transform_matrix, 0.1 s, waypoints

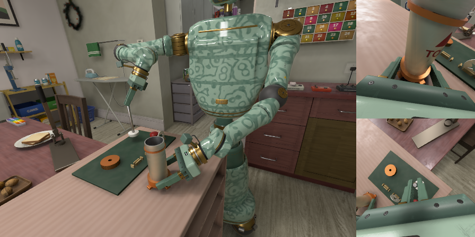R 422 -356 190, 38 -37 -85, -70 -72 0, 11. L 612 -116 23, 47 -77 -42, -85 -53 1, 71. Base. Camera 960 111 379, -85 -37 -38, -38 92 -6
right matrix: 0.610 -0.696 0.379 0.422 -0.589 -0.718 -0.371 -0.356 0.530 0.003 -0.848 0.190; gripper: 0.011
left matrix: 0.231 -0.850 0.473 0.612 -0.353 -0.527 -0.773 -0.116 0.906 0.012 -0.422 0.023; gripper: 0.071
base: 0.000 0.000 0.000

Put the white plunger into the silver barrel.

right matrix: 0.849 -0.215 0.482 0.488 -0.190 -0.977 -0.100 -0.243 0.492 -0.007 -0.870 0.288; gripper: 0.000
left matrix: 0.228 -0.851 0.474 0.612 -0.354 -0.526 -0.773 -0.116 0.907 0.009 -0.421 0.024; gripper: 0.061
base: 0.000 -0.001 0.001
